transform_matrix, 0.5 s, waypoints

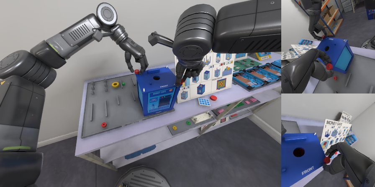R 486 -74 217, 1 -1 -100, 90 -43 2, 28, tips 14 26 125, 23 71 126, 6 68 125, -10 40 64, -22 39 58. L 533 122 217, 1 -1 -100, 10 99 -1, 27, tips 15 -26 125, 24 -68 126, 6 -67 125, -10 -40 64, -22 -40 57. Base. Head 12 38. Camera 155 18 471, 67 16 -73, 20 -98 -3
right matrix: 0.435 0.901 0.014 0.486 0.901 -0.434 -0.013 -0.074 -0.005 0.018 -1.000 0.217; gripper: 0.028; thumb: 0.014 0.026 0.125; index: 0.023 0.071 0.126; middle: 0.006 0.068 0.125; ring: -0.010 0.040 0.064; little: -0.022 0.039 0.058
left matrix: -0.995 0.099 0.008 0.533 0.099 0.995 -0.015 0.122 -0.010 -0.014 -1.000 0.217; gripper: 0.027; thumb: 0.015 -0.026 0.125; index: 0.024 -0.068 0.126; middle: 0.006 -0.067 0.125; ring: -0.010 -0.040 0.064; little: -0.022 -0.040 0.057
base: 0.000 0.000 0.000
head: 0.202 0.663

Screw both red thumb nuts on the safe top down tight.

right matrix: 0.430 0.903 0.013 0.486 0.903 -0.430 -0.013 -0.074 -0.006 0.017 -1.000 0.217; gripper: 0.025; thumb: 0.015 0.027 0.125; index: 0.024 0.066 0.125; middle: 0.005 0.068 0.125; ring: -0.010 0.040 0.066; little: -0.021 0.039 0.058
left matrix: -0.995 0.099 0.008 0.533 0.099 0.995 -0.015 0.120 -0.010 -0.014 -1.000 0.217; gripper: 0.026; thumb: 0.016 -0.026 0.124; middle: 0.007 -0.067 0.125; ring: -0.010 -0.040 0.066; little: -0.021 -0.039 0.059
base: 0.000 0.000 -0.001
head: 0.195 0.663
